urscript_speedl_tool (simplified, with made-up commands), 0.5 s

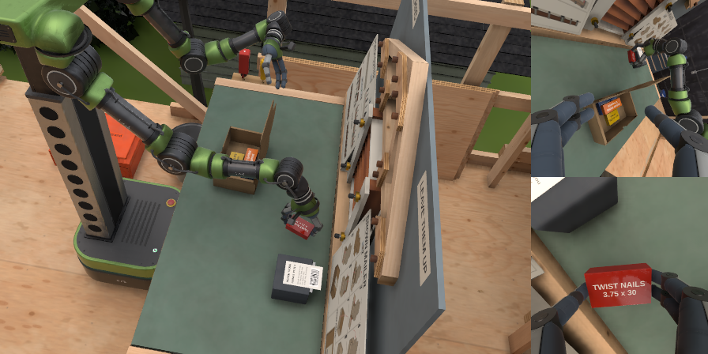R 201 1371 835, 0 100 0, -85 0 53, 75, tips 0 -46 146, 12 46 147, -12 46 146. L 109 1191 1304, 11 55 -83, -52 -68 -52, 69, tips 0 44 146, 12 -43 146, -12 -42 146. Base. Camera 1472, 5 80 60, 100 -6 0

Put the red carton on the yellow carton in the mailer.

right: speedl(in_tool([0.018, 0.030, -0.018, -0.05, -0.24, 0.21]), a=5)
right: rq_move(132)
right: set_thumb([0.000, 0.000, 0.000])
right: set_index([0.000, 0.000, 0.000])
right: set_middle([0.000, 0.000, 0.000])
left: speedl(in_tool([0.000, -0.001, 0.000, 0.00, 0.00, 0.00]), a=5)
left: rq_move(114)
left: set_thumb([0.000, 0.000, 0.000])
left: set_index([0.000, 0.000, 0.000])
left: set_middle([0.000, 0.000, 0.000])
set_base([0.000, 0.000, 0.000])
